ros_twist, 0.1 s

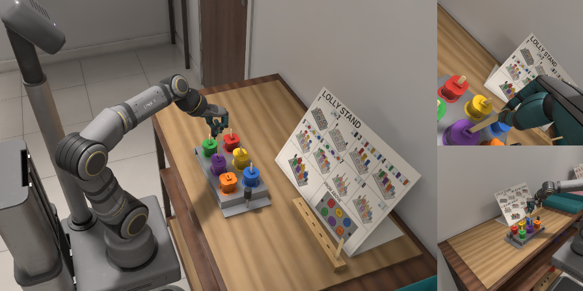R 378 152 221, 8 -1 -100, 99 -12 8, 0, tips 13 35 104, 14 46 105, 6 37 56. Base. Camera 49 -765 1046, 25 70 -67, 94 -34 0

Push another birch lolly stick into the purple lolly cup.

twist: {linear: {x: 0.002, y: 0.005, z: -0.041}, angular: {x: 0.00, y: 0.00, z: 0.00}}
gripper: {position: 0.000}
thumb: {thumb_x: 0.000, thumb_y: 0.000, thumb_z: 0.000}
index: {index_x: 0.000, index_y: 0.000, index_z: 0.000}
middle: {middle_x: 0.000, middle_y: 0.000, middle_z: 0.000}
cmd_vel: {linear: {x: 0.000, y: 0.000}, angular: {z: 0.00}}
